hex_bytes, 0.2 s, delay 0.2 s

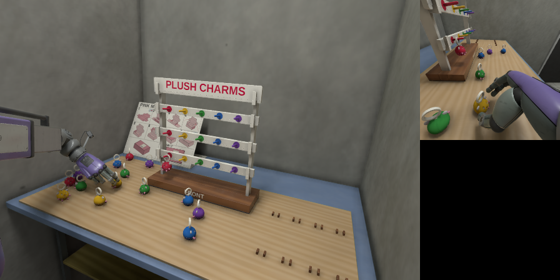R -368 461 915, 40 82 41, 72 0 -70, 47, tips 15 16 122, 24 78 123, 7 78 123, -9 31 78, -18 32 70. Base. Camera 515, 1 30 95, 100 -4 0

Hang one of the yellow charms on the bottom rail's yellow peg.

8037FD88D800800800AB98008548008007D88008007D2800800800800800800800800800800
